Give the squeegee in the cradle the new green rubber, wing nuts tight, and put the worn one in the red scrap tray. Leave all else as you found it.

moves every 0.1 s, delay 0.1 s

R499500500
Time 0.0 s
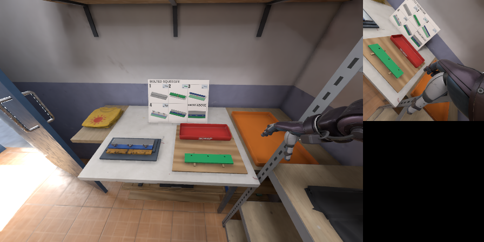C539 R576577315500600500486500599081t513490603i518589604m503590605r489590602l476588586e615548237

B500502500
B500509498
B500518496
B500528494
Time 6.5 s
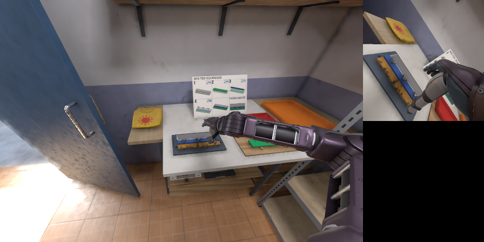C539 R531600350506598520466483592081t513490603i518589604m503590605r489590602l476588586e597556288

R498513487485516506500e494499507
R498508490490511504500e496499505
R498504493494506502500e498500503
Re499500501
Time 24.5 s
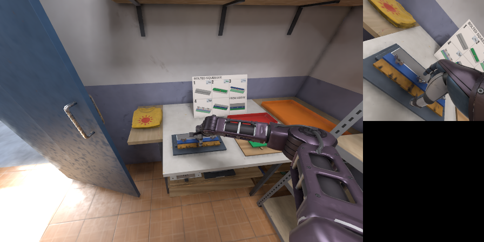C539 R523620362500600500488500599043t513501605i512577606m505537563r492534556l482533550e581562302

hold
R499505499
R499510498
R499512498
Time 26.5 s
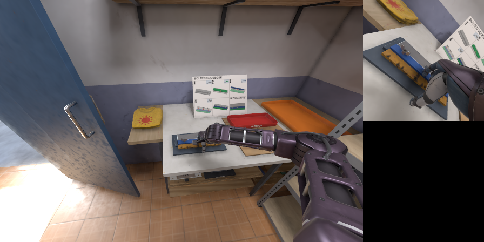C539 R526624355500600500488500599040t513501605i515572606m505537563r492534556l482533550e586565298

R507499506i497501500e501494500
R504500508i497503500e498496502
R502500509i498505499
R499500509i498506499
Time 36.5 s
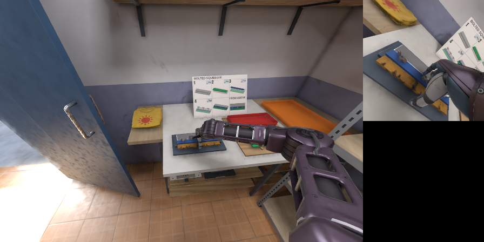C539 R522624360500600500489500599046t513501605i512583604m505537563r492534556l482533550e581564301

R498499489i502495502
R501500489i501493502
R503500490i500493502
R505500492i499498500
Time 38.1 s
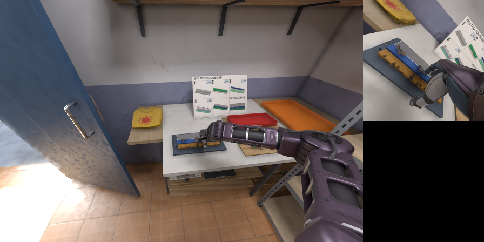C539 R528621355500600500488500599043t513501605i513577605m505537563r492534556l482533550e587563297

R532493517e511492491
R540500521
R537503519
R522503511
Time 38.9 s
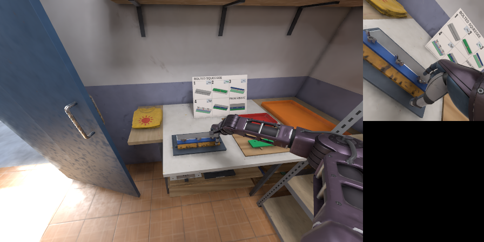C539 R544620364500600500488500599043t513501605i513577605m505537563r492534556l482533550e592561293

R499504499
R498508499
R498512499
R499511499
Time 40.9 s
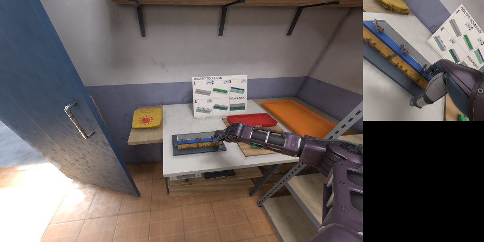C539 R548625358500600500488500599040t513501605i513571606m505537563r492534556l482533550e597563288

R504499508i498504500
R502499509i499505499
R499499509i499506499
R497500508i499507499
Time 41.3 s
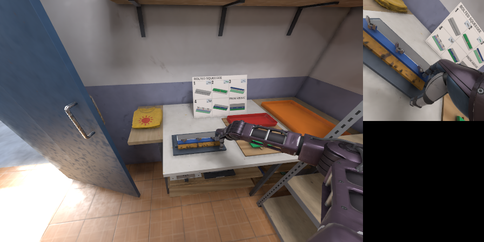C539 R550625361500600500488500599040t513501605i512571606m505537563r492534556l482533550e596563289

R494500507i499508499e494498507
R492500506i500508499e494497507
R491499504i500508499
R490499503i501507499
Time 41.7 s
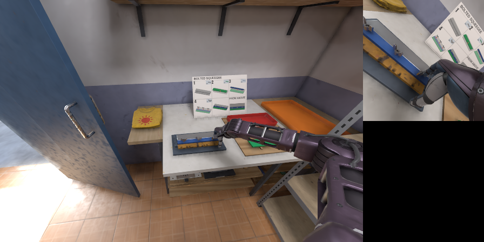C539 R548625364500600500488500599042t513501605i511576605m505537563r492534556l482533550e594562291

R490499500
R489499499i502504499
R489500496
R490500495i503501500
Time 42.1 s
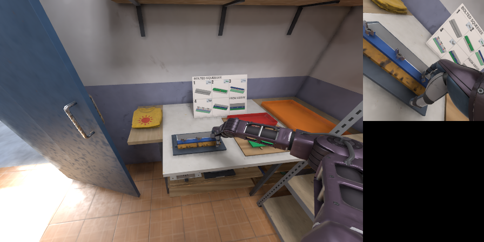C539 R545624364500600500489500599045t513501605i511581604m505537563r492534556l482533550e592562292

R492499492i503499501
R493499491i503497501
R495499490i502495501
R498499489i502494501
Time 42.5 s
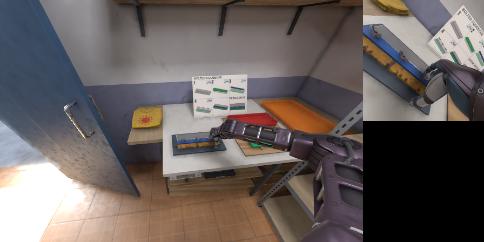C539 R543624362500600500489500599046t513501605i513583604m505537563r492534556l482533550e592563292

R501499490i501494501
R503500490i501493501
R505500492i500492501
R507500493i500491501
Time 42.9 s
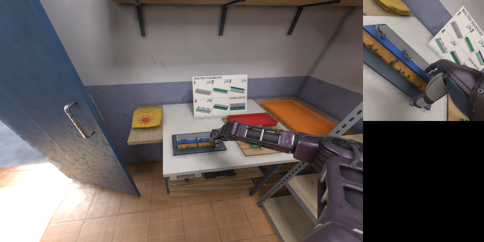C539 R543624359500600500488500599045t513501605i514582605m505537563r492534556l482533550e594563291

R508499495i499490501
R510500497
R510500499i498492501
R509500502
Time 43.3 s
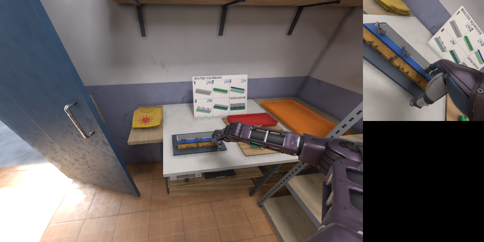C539 R546624358500600500488500599042t513501605i515574606m505537563r492534556l482533550e596562289

R508499504i497499500
R507499506i497501500
R505499507i497503500
R503500508i497504500
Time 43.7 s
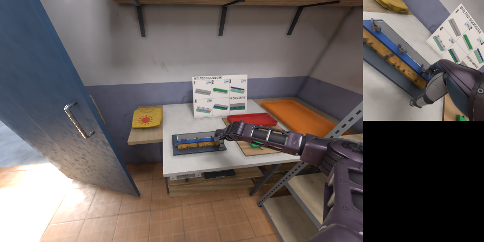C539 R549624359500600500488500599040t513501605i513571606m505537563r492534556l482533550e597562288

R500500508i498506499
R498500509i498507499
R495499508i499508499
R493499507i500508499
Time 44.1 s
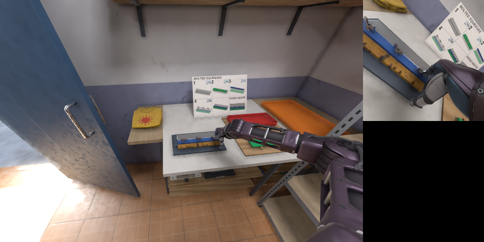C539 R549624362500600500488500599041t513501605i511573606m505537563r492534556l482533550e595562290

R492499505i500508498
R490500503i501507498
R490500501i502506499
R489499499
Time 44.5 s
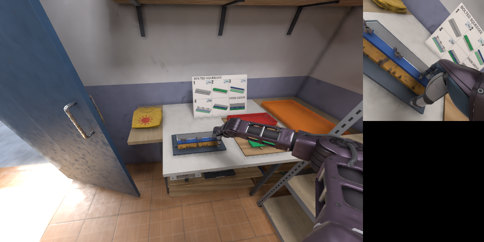C539 R547624364500600500489500599044t513501605i510578605m505537563r492534556l482533550e593563292

R490499497
R490499495i503500500
R491500493
R492500491i503498501
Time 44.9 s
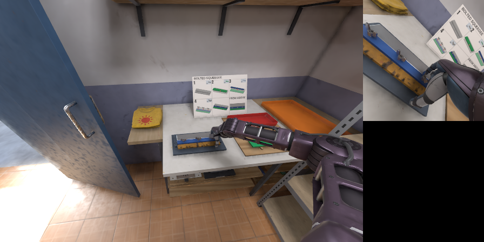C539 R544624363500600500489500599045t513501605i512582604m505537563r492534556l482533550e592563292

R495499490i502496501
R498499489i502495501e504497496
R501499490i501493501e505497495
R503499491i501493501e506498494
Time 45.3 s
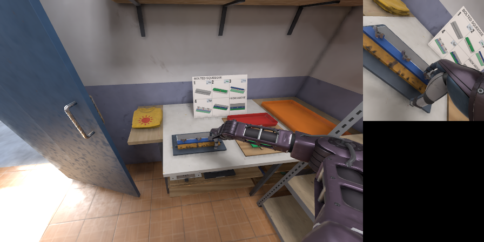C539 R543625360500600500488500599046t513501605i514582604m505537563r492534556l482533550e593563292

R505500492i500492502e506499494
R507499493i500491502
R508499495i499490501
R510500497
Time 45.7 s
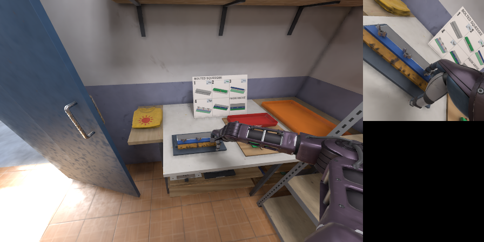C539 R544624358500600500488500599044t513501605i515580606m505537563r492534556l482533550e595562290

R510500499i498493500
R510500501
R508499504i497499500
R507499505i497501500
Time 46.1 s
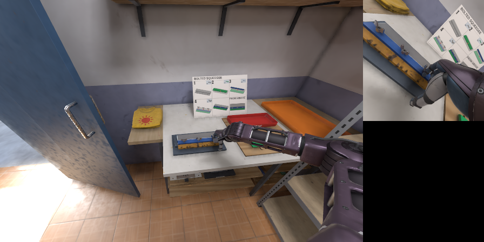C539 R548624358500600500488500599040t513501605i514572606m505537563r492534556l482533550e597562288

R505499504i497503500
Ri498504500
R501499501i498505499
Ri499505499
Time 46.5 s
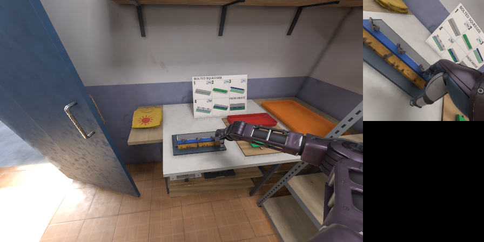C539 R549624359500600500488500599040t513501605i512572606m505537563r492534556l482533550e597562288

Ri499506499
Ri499506499
R499500503i499506499
R500500506i500506499
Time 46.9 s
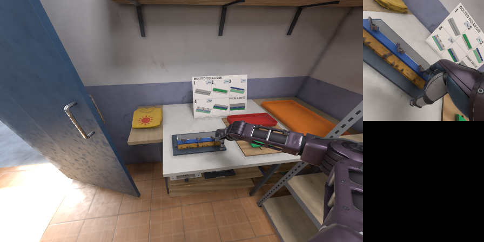C539 R549624359500600500488500599042t513501605i512575606m505537563r492534556l482533550e597562288

R499499509i500506499
R497499509
R494499508
R493500506i501506499
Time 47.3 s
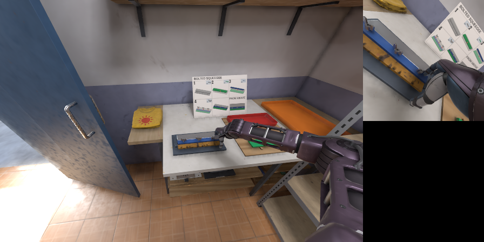C539 R549624363500600500488500599043t513501605i512576605m505537563r492534556l482533550e595562290

R491500504
R490500502
R489499500
R490499499i502502500
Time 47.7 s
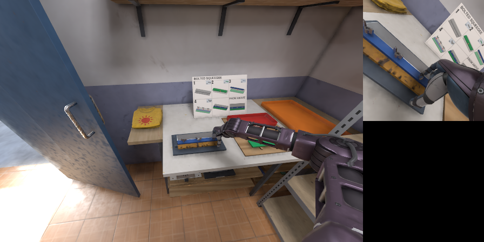C539 R547624364500600500489500599045t513501605i511580605m505537563r492534556l482533550e593563292

R490499497i502500500
R490499495
R491500492i502498501
R493500491i502497501
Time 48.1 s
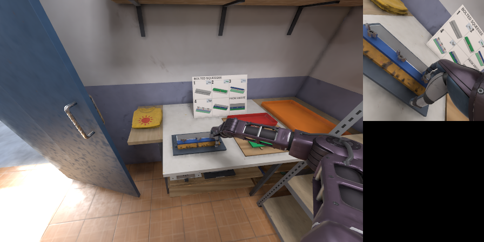C539 R544624363500600500489500599045t513501605i512582604m505537563r492534556l482533550e592563293

R496500490i502496501
R498499489i502494501
R501499489
R503500490i501493501
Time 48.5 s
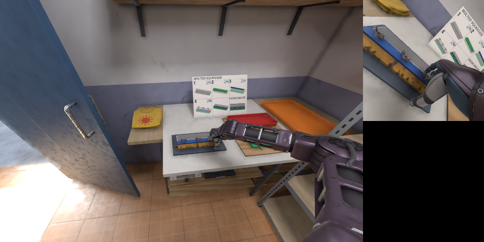C539 R543624360500600500488500599045t513501605i514582605m505537563r492534556l482533550e593563292

R505500492i500492501
R507500493i499491501
R508499495i499491501
R510499497i498491501
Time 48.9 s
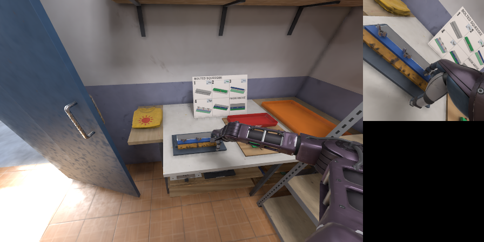C539 R545624358500600500488500599044t513501605i515579605m505537563r492534556l482533550e595563289

R509499500
R509499502
R508500504i498500500
R507500505i498502500
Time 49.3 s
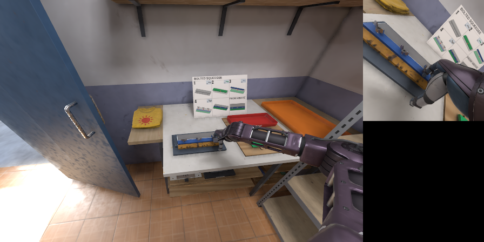C539 R548624358500600500488500599040t513501605i514571606m505537563r492534556l482533550e597563288

R505499507i498504500
R503499508i498505499
R500499509i498505499
R498500509i498506499e495497506
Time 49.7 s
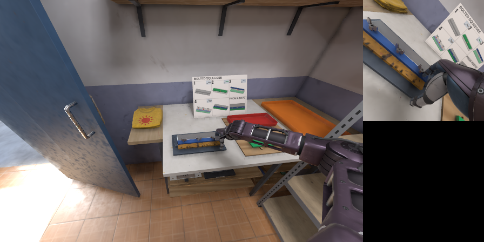C539 R550624361500600500488500599040t513501605i512572606m505537563r492534556l482533550e597563288

R495499508i499507499
R493500507i499508499
R491499505i500508499
R490499503i501508499
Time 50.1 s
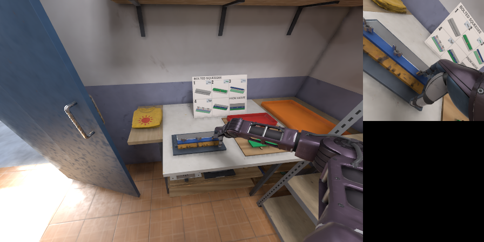C539 R548624364500600500488500599042t513501605i511575606m505537563r492534556l482533550e594562291

R489499501i502506499
R489500499
R489500497
R490499495i503500500
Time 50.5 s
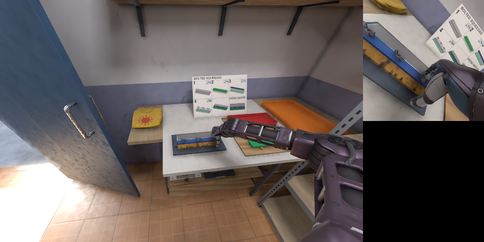C539 R545624364500600500489500599045t513501605i511581605m505537563r492534556l482533550e593562292

R491499493
R492499492i503497500
R495499491i502496501
R497499490i502495501
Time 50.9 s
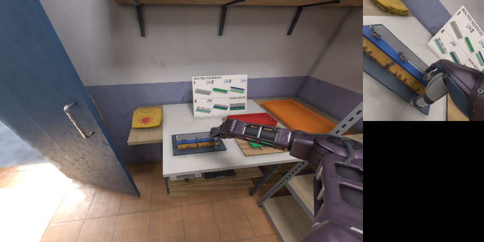C539 R543624362500600500489500599046t513501605i513582604m505537563r492534556l482533550e592562292

R500499489i502494501
R502499490i501493501
R505499492i499497501
R506499494i499500501
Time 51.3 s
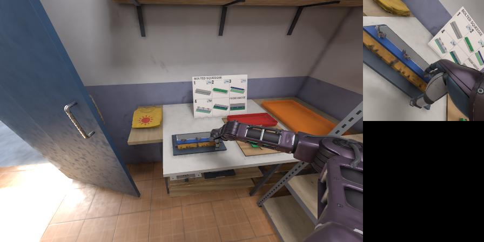C539 R544624359500600500488500599043t513501605i514576605m505537563r492534556l482533550e594562291

R507500496i499501500
R507499498
R507500500
R507499502
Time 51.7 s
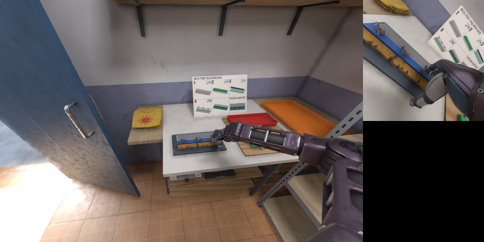C539 R546624357500600500488500599043t513501605i513577605m505537563r492534556l482533550e596562289

R507500503
R505499503
R502497501
R499494498
